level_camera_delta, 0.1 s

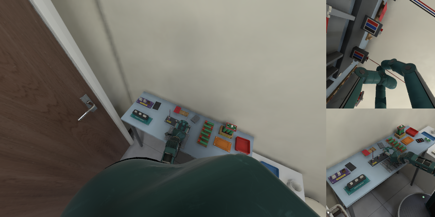R 153 751 401, 47 10 88, 7 -99 7, 9, tips 0 22 118, 9 5 150, -6 3 150. Base. Head -35 55. Camera 824, 0 82 57, 100 0 0

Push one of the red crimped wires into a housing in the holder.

R500501501500500500491t500500500i498499499m503498499 B500500500
